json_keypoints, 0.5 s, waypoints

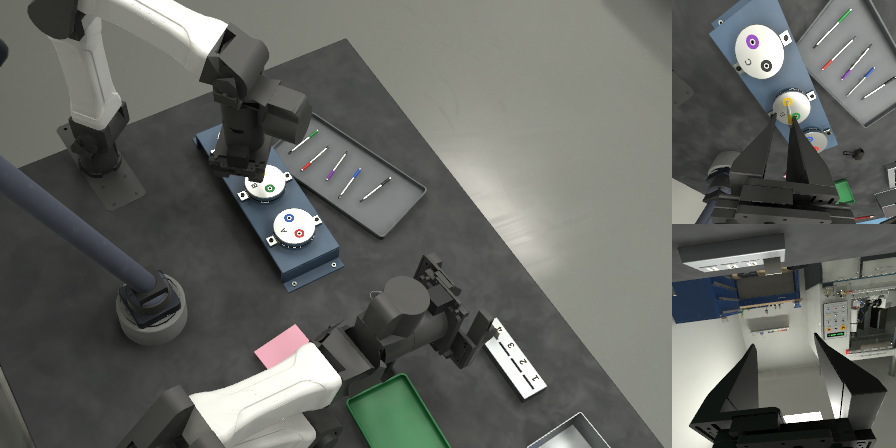R 348 -295 129, 97 0 -25, -2 100 -7, 75. L 244 110 116, 4 1 -100, 72 -69 2, 20. Camera -199 -674 1306, 33 43 -84, 83 -55 5
{"right": {"points": [232.0, -295.0, 159.1, 349.0, -342.5, 132.5, 347.4, -247.7, 125.6]}, "left": {"points": [239.8, 109.2, 236.1, 258.8, 96.1, 116.7, 229.9, 123.7, 115.8]}}

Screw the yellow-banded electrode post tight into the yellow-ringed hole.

{"right": {"points": [232.0, -294.9, 159.1, 349.1, -342.3, 132.5, 347.3, -247.6, 125.6]}, "left": {"points": [237.9, 105.0, 236.1, 262.6, 109.2, 117.1, 223.6, 100.8, 115.4]}}
